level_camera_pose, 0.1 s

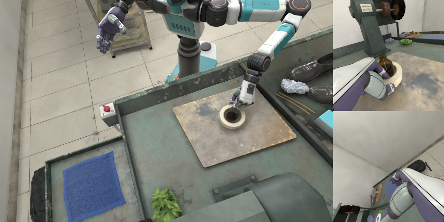R -260 501 585, 27 9 -96, -90 38 -21, 93, tips 15 -10 122, 21 103 119, 4 105 123, -13 105 119, -28 101 98. L 212 839 465, -48 87 -10, 1 12 99, 0, tips 16 -38 122, 16 -63 122, 7 -33 70, -8 -29 64, -17 -31 57. Camera 904, -9 87 48, 99 11 0
R435625396527509404410538479093t500500500i500500500m500500500r500500500l500500500 L553710366452587490501512599000t500500500i500500500m500500500r500500500l500500500

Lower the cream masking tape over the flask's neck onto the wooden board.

L553714366452587489501512599000t506462475i509541479r500500499l501500501
